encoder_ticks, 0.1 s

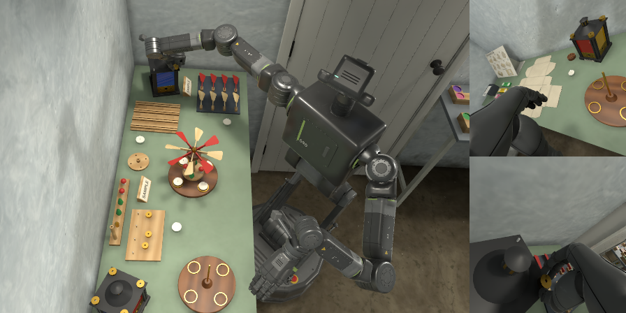R joints 92 97 -110 58 70 -106 136, 74 -780 177, -12 -1 -99, -99 -6 12, 18, tips 11 30 124, 23 63 125, 6 63 125, -9 40 58, -22 40 53. L joints 56 40 -37 116 44 -102 46, 484 203 287, 0 0 -100, -100 0 0, 96, tips 15 12 123, 21 -106 124, 4 -106 125, -13 -107 122, -28 -104 102. Torso joints 364. Base. Camera 939 374 1521, -45 -37 -81, -74 67 10
3097,3151,793,2702,2842,837,3592,18,11,30,124,23,63,125,6,63,125,-9,40,58,-22,40,53,2682,2499,1622,3364,2543,886,2567,96,15,12,123,21,-106,124,4,-106,125,-13,-107,122,-28,-104,102,364,0,0,2048

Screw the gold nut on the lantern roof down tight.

3090,3175,811,2755,2810,849,3569,20,13,29,124,23,65,125,6,64,125,-9,40,59,-21,40,53,2681,2501,1623,3365,2545,886,2567,96,15,12,123,21,-106,124,4,-106,125,-13,-107,122,-28,-104,102,364,0,0,2048
